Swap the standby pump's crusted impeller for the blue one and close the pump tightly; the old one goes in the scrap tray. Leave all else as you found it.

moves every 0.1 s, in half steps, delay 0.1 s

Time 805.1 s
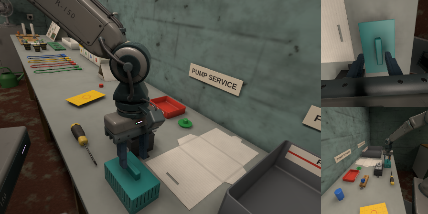C528 R492577333506600494423500437044e411475339

R440502555502500504500
R427512566502500504503
R420516569
R418516570503502502500
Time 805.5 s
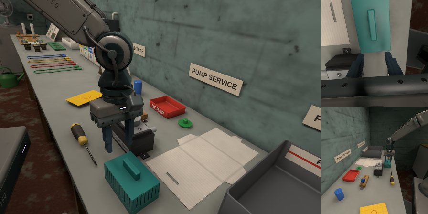C528 R479578345504600495422500437047e401472339

R415514573
R418516573503502502500
R418516573503500502500
R418516573504500505503
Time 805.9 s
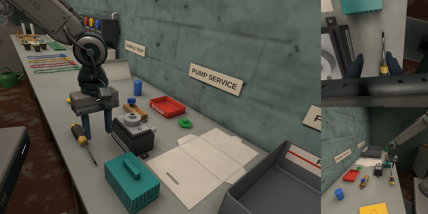C528 R461581360503600497421501438047e392470338

R418516573504502505500
R424516567
R432514557503500502500
R452508539
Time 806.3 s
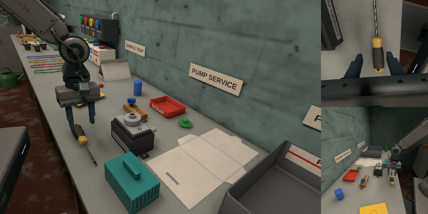C528 R444585375501600499421500439050e387470338

R479504520
hold
R500500500
hold
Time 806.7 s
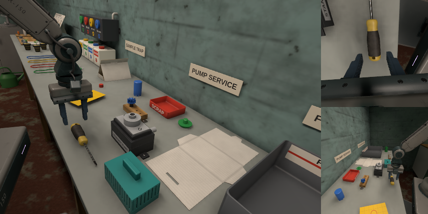C528 R440586379500600500421500438050e386470338

R499512502
R499536506499502502500
R498552508
R498554503
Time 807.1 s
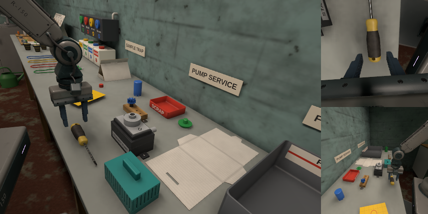C528 R440590379500600500421499439050e391470342

R499540502
R500520500
hold
hold
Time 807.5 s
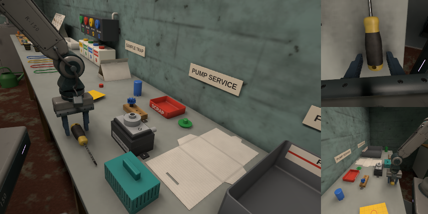C528 R439597380500600500421500439050e395471345

R500500500500500500460
R500500500500500500460
R500500500500500500467
hold
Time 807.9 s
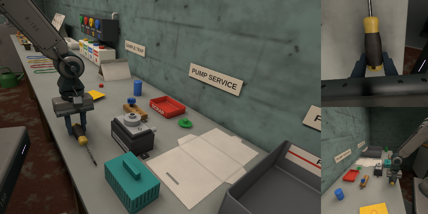C528 R439597380500600500421500439032e395471345

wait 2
R500468500500496500500
R498434503500488500500
R496412507501474498500
R495408513500458500500
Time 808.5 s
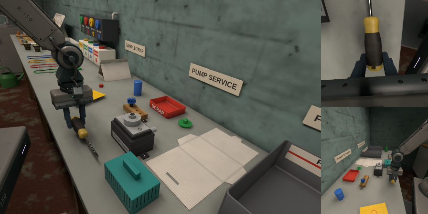C528 R439586380500600500427500432032e387470339

R493404517500440500500
R491406520500428500500
R489440523500418500500
R488482525499410502500
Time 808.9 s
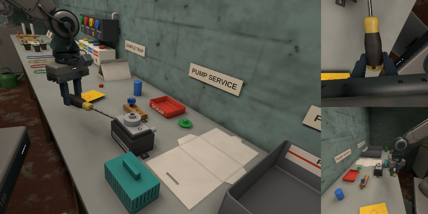C528 R437568385500600501470501405032e378469332

R489518526499404502500
R487534527499402502500
R485546526498402508500
R485548521492410518500
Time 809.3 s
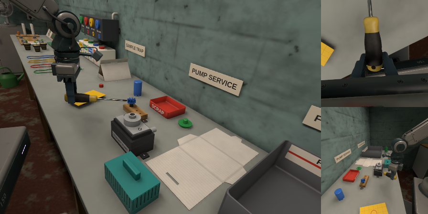C528 R434574390497600498540500408032e383469337

R497542517483444529500
R508534514476478537500
R520526517479494527500
R524518519489500515500
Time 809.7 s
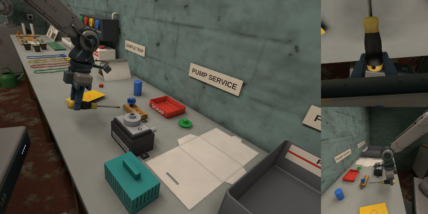C528 R435582394477596482562500422032e400474353

R515506514
hold
R500498500500500500500
hold
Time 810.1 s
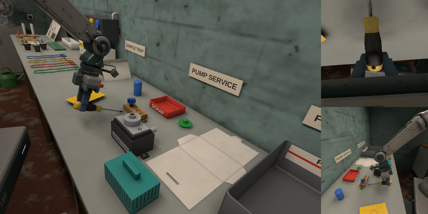C528 R437583396475595480562500422032e403475356

hold
R512504507500500500508
R520506514501500498500
R522492518503500495500
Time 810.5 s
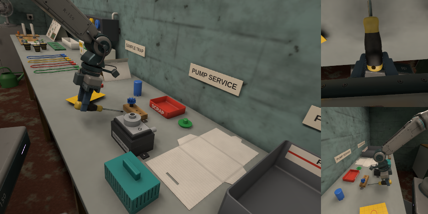C528 R439584397475595480562500422033e405476357

R519470516508500491500
R522454518511500485500
R531446523515500483500
R539440532516500481500
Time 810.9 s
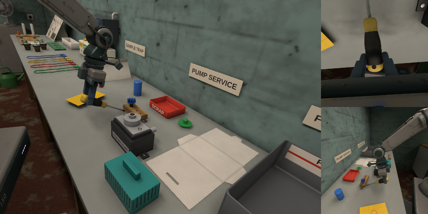C528 R444575401484598487562500421033e401474354

R548440537517498480500
R554446543517500480500
R559452546515500479500
R563462546508502486500
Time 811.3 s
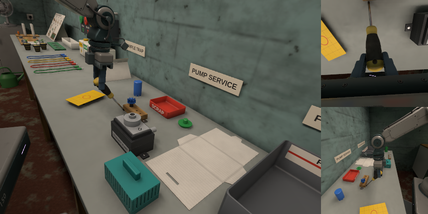C528 R455563410497600499563501422033e399473352

R563470546
R562478548501500498500
R559486546
R547494539
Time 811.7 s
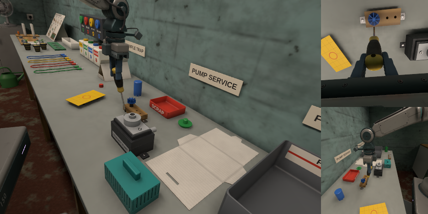C528 R468558420500600500562500422032e408478359

R533498526
R515506514500500500508
R505510503
R500512500
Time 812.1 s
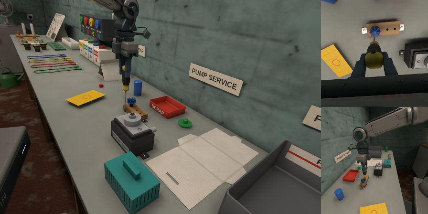C528 R472557423500600500562500422032e412480363

hold
R500512500500500500500
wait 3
R496480495500512500490
R493450492499526502500
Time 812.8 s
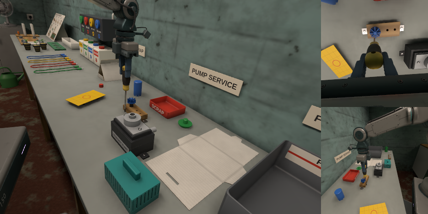C528 R472557423500600500562500421032e411480362

R495428481500546500500
R504432465500564500500
R512442440500578500500
R518450418500584500500
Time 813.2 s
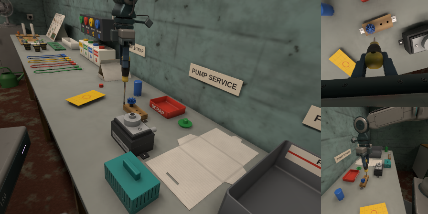C528 R472544418500600500527500404031e407477358

R519454407500586500500
R520454405500588500500
R519456404500588500500
R519456404500586500500
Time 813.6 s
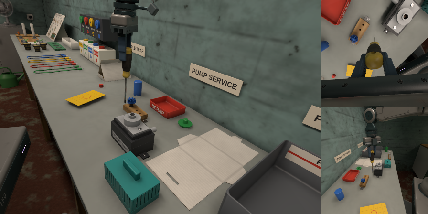C528 R477534398500600500464500407031e402474350

R517460415500576500500
R516468433500562500500
R509482461499538502500
R504494486
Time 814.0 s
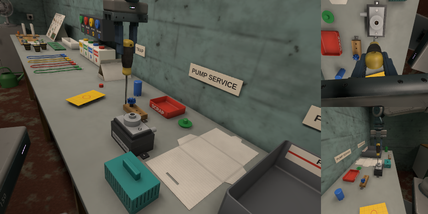C528 R480526382500600501423501437031e400472346

hold
hold
R500524500
R499548502500498500500
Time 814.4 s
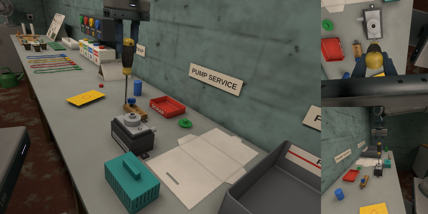C528 R480526381500600500421500438031e400472346

R497550501502496501500
R497534501
R498524499
R500518500
